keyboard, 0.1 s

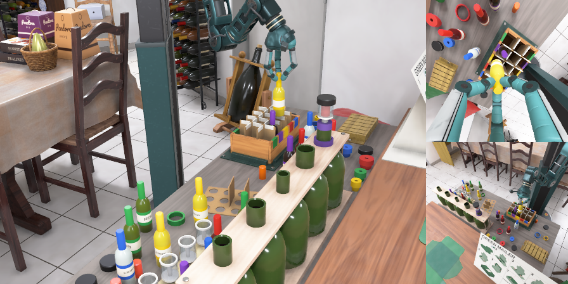R 194 488 1445, 0 100 0, -87 0 49, 11, tips 0 -12 151, 13 7 152, -13 7 151. Base. Camera 751, -2 44 90, 100 4 0

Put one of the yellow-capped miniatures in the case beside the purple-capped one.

> f5 x1
